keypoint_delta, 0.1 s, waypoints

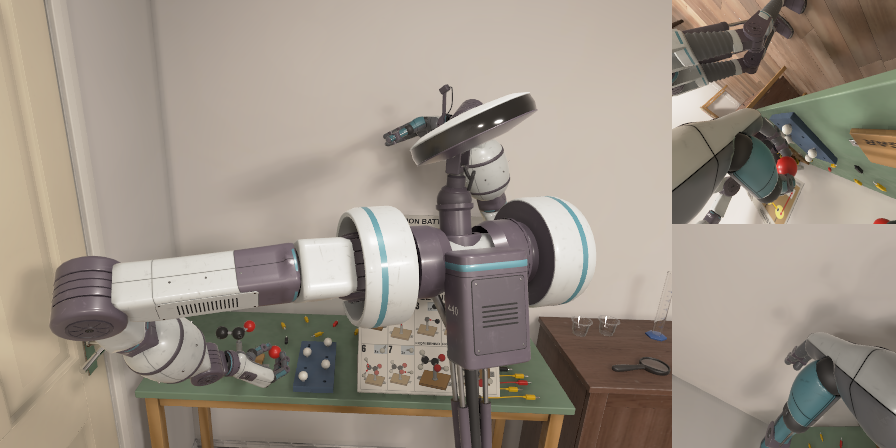R 172 215 1467, -93 38 2, 7 13 99, 119, tips 21 -14 152, 30 130 154, 6 130 155. L -172 800 1172, 31 2 95, -76 -60 26, 26, tips 22 -36 153, 33 -83 154, 8 -81 154. Base. Camera 926, 0 32 95, 100 -1 0

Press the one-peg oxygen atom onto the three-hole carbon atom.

R499499499500501502501500502t500500500 L496508498494491497476474510t502467487i498517495m500518493 B500500501
